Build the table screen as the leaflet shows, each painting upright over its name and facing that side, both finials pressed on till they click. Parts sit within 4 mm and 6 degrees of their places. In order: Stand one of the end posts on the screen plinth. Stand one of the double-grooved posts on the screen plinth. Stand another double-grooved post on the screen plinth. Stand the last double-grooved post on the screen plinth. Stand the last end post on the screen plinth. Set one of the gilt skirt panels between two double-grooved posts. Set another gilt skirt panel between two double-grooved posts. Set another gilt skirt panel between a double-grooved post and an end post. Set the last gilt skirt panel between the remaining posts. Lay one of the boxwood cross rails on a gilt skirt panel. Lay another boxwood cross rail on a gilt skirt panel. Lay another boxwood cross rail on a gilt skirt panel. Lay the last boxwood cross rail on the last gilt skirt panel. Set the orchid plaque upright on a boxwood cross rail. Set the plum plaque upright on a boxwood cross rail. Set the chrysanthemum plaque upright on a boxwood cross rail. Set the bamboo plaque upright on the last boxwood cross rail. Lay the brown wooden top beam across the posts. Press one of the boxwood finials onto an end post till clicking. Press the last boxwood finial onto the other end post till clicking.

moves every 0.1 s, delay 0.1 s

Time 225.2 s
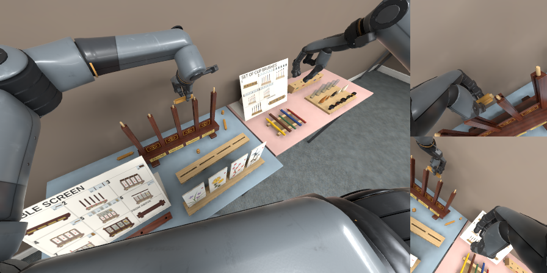C555 R584565363501600499447502585020t517529624i525565625m506565625r487540567e624548265 L477595374499600505556504418010t516467624i524442625m506441624r486457556e421530298 E488555

L499501499507502499500
L499502498507501494500
L498504498506500491500
L498504499504500493500e489500495
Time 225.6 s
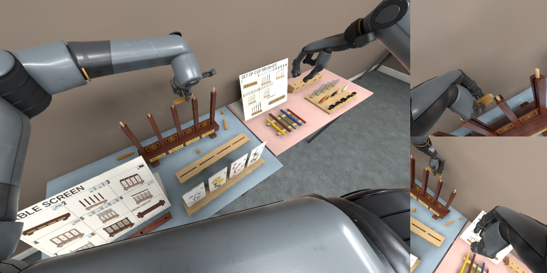C555 R584565363501600499447501585020t517529624i525565625m506565625r487540567e624548265 L476596374505599514555509417010t516467624i524442626m506441624r486457556e417530297 E488555

L499504500502500496500
L500503500501500498500
L500505500
L500505500
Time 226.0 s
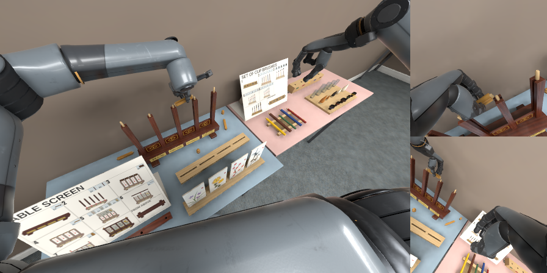C555 R584565363501600499447501585020t517529624i525565625m506565625r487540567e624548265 L476597374510598517556509417010t516467624i524442626m506441624r486457556e414530296 E488555

L499505499
L497504498
L497504498
L499504499
